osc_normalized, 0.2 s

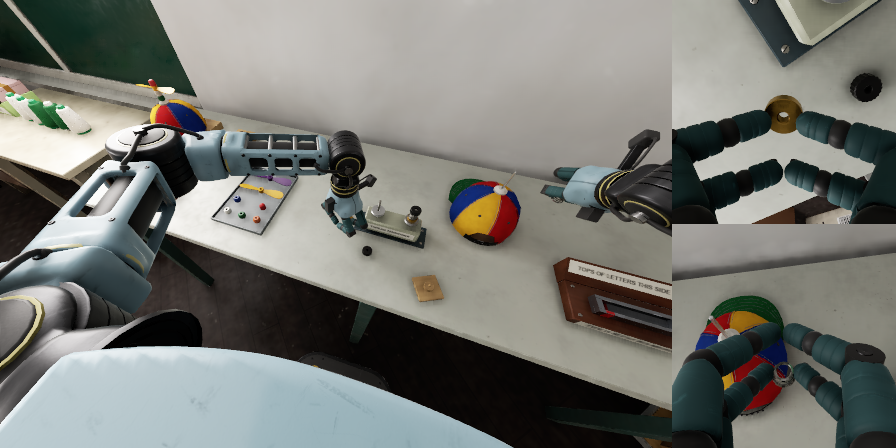R 577 -335 209, 75 -14 -64, -19 -98 0, 1, tips 19 -10 129, 19 7 128, -19 15 131, -19 -16 131. L 459 105 56, 0 -1 -100, -60 -80 0, 14, tips 19 15 109, 19 -16 110, -19 -8 105, -19 8 106. Base. Head 17 54. Camera 123 21 542, 56 17 -81, 30 -96 0

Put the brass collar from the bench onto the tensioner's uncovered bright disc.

[0.000, 0.000, 0.000, 0.000, 0.000, 0.000, 0.98, 0.000, 0.000, 0.000, 0.000, 0.000, 0.000, 0.000, 0.000, 0.000, 0.000, 0.000, 0.000, 0.109, -0.144, 0.204, 0.000, 0.000, 0.000, 1.00, 0.000, 0.000, 0.000, 0.000, 0.000, 0.000, 0.000, 0.000, 0.000, 0.000, 0.000, 0.000, 0.000, 0.000, 0.000, 0.000, 0.000]
